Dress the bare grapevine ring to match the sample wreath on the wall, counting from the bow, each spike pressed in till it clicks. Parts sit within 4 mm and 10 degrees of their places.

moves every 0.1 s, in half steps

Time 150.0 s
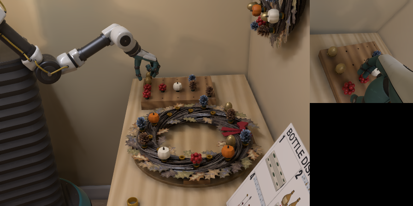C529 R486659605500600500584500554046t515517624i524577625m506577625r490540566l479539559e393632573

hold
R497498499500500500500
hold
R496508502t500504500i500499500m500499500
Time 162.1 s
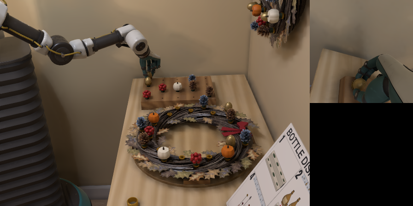C529 R487671635500600500545500589019t515530623i524563625m506564625r490540564l479539557e404618587

R498478501t502524492i498487496m500486494r500500497
R498446501t503520493i497488496m499487494l501500498
R497412493r500500497l500500498
R499392478500502500500t504521493l500500498
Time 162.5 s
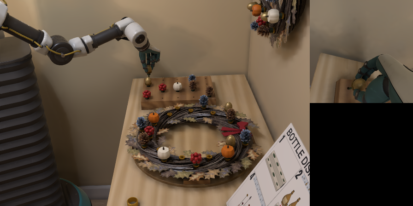C529 R487661635500600500545500589019t514529623i524563625m507564625r490540560l479539555e403618587

R501402449498504501500t504523492m499487494r500500497l500500498
R505426416498506501500t504527490i498486495m499485493r500501497l500501498
R505460392498506501500t504530488i498484494m499484492l500501498
R507482378500506500500t505531487m499483492
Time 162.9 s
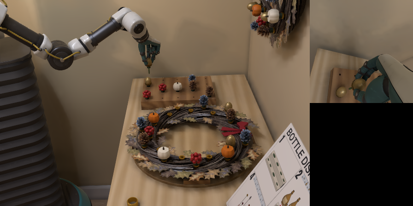C529 R489649619500600500549500587019t514530623i524562625m506564625r490541557l479540552e405621580

R506494376501506502500i497484494r499501499l500501499
R505500374501506502500
R506500376500506500500t504524492i497488496m500486494l500501499
R506500376500506500500t503521493i498489496m500487494r500501499l500501499
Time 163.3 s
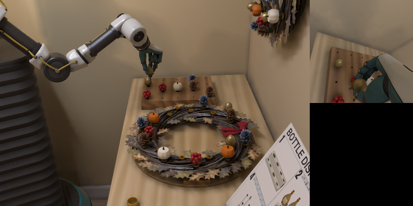C529 R490649595500600500552500585019t515529624i524562625m506564625r490542557l478541551e406625561

R506498376500506500500
R506500376500506500500r500502499
R506500376500506500500
R506500376500506500500
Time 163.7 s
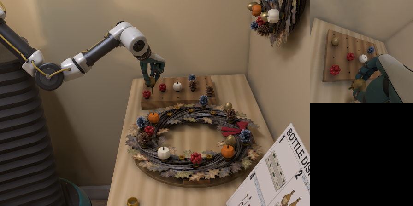C529 R492650571500600500556500583019t514529624i524562625m506564625r490543556l478542551e406624539

R507500378500506500500
R505502378500506500500
R505506392500506500500
R504514414500506500500
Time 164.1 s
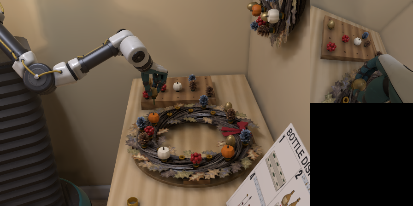C529 R494651549500600500559500581019t514529624i524562625m506563625r490543556l478542551e405619521

R502514446
R500508476
hold
R496496502
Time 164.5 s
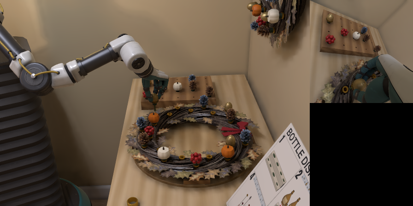C529 R495653544500600500560500580019t514529624i524562625m506563625r490543556l478542551e404617516

R496496502498502501500
hold
R498496501
R498498501
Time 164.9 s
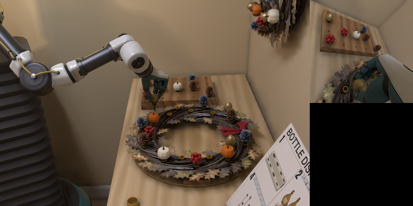C529 R495653544499600500560501580019t514529624i524562625m506563625r490543556l478542551e404617516

R497510503
R496524506
R496536506
R497540503
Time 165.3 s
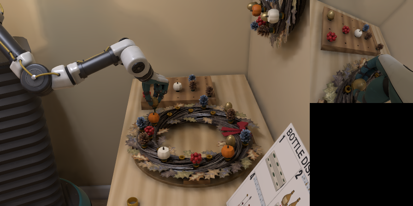C529 R494658545499600500560501580019t514529624i524562625m506563625r490543556l478542551e403618518

R496540502
R498538501
R496536502
R498530501
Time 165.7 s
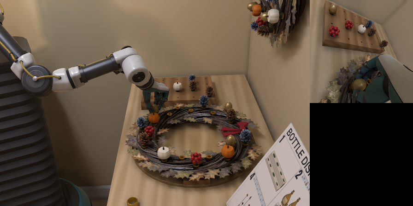C529 R495665545500600500560500580019t515528624i524562625m506563624r490543556l478542551e403620520

R496524502
R498528501500500500500t503526491i498488497
R498526501t504530489i498487496m500486495
R498524501t504533487i497485495m500485494
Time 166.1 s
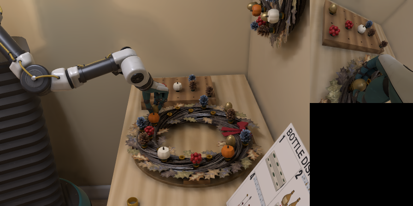C529 R494665545502600500560499580019t515528624i524561625m506563624r490543556l478542551e403620521

R498514501
R498502501
R498496501
R496490502
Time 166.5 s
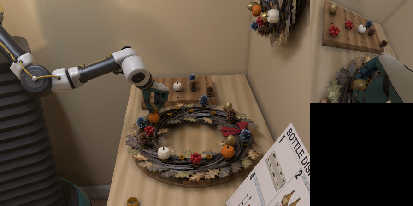C529 R494665545500600500560500580019t515529624i523562625m506563625r490543556l478542551e403620520

hold
hold
R499492503t503525491i498487495m499487494
Rt503523492i499488496m499488494
Rt503526490i498487495m499487493
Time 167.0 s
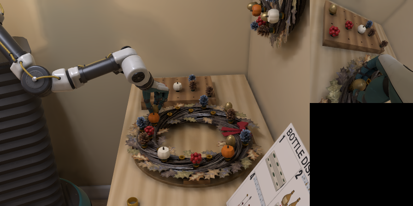C529 R494665545500600500560500580019t515529624i524562625m506563625r490543556l478542551e402620520

Rt501514496i499493498m500493497
R498496501t500501500i499500500m501500500
Rt500498500i500502500m501502500
Rt500496500i499504500m500505500
R497480503t500494500i500508500m500508500r500499502l500499501
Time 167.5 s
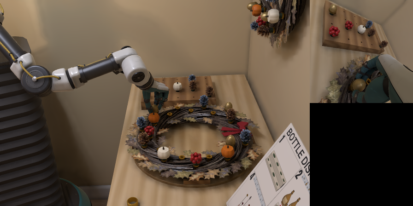C529 R494665545500600500560500580024t515526624i524564625m507565625r490543556l478542551e402620520

R497452508t500494500i500508500r500496504l501497503
R495440533t500497500i500505500m500504500r500499505l500499504
R490452573t500500501r500499503l500499503
R486476608t500501500r500500506l501499506
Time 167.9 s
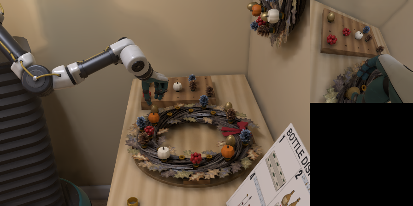C529 R494657550500600500560500580036t515521624i523571625m506572625r490541560l478540554e403620521

R485490624l501499504
R486494628r500499505l501500504
R487498625r500500502l500500502
R487498623
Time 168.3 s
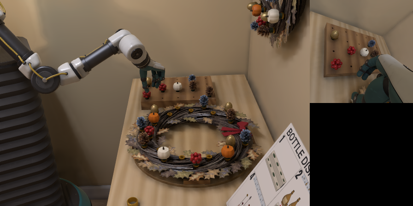C529 R491656573500600500560500580035t515522624i523572625m506572625r490540566l479539559e403627540

R487498623
R485498624
R485498624
R487500623
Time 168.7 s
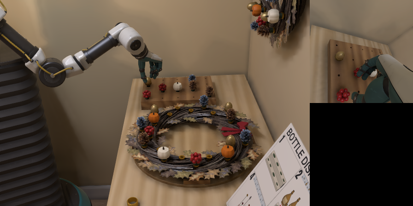C529 R489656597500600500560500580035t515522624i523572625m506572625r490540566l478539560e402629561

R488502620
R488506607
R488512587
R491510557
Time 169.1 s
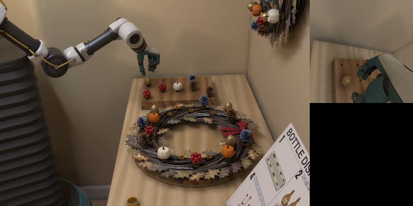C529 R487658617500600500560500580035t515522624i523572625m506572625r490540566l479539560e400626577

R493506528
R497500508
hold
hold
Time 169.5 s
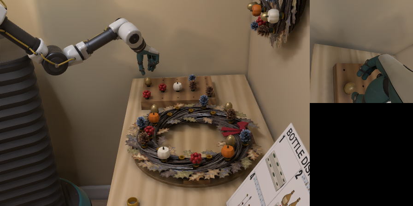C529 R487659620500600500560500580035t515522624i523572625m506572625r490540566l479539560e399626580

R498516501
R496536502
R496550502
R498546501
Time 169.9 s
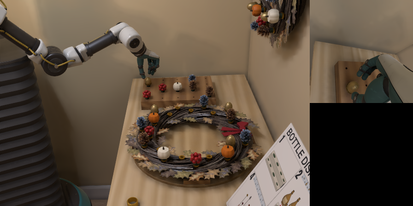C529 R486665620500600500560500580035t515522624i523572625m506572625r490540566l479539560e398626579

R497536499
R497526499
hold
R498504501
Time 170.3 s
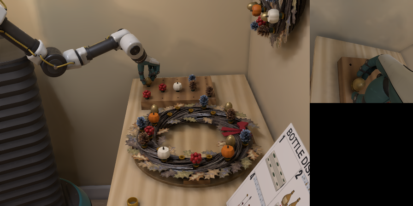C529 R487671620500600500560500580035t515522624i523572625m506572625r490540566l479539560e398627579

hold
hold
hold
Rt500511500i500489500m500489500
Rt501508499i500496499m500496499l500500499
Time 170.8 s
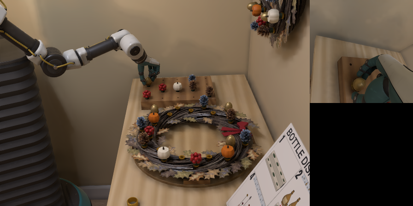C529 R487671620500600500560500580032t515523624i523570626m506570625r490540566l479539560e398627579

Rt500503500i500496500m500497500l501500500
Rt500501500i500498500m500499500
Rt501514496i499490498m500491498r500500498l500500499
Rt503528490i498485495m499485494r500500497l500500497
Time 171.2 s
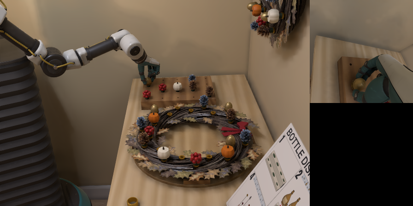C529 R487671620500600500560500580022t515528624i523565626m506565625r490540566l479539559e398627579

Rt503526491m499488495l501500497
Rt502523492i499488496r500500497l501501497
R496476502t502524491r500500497l501501497
R496444502i499487496m500488495
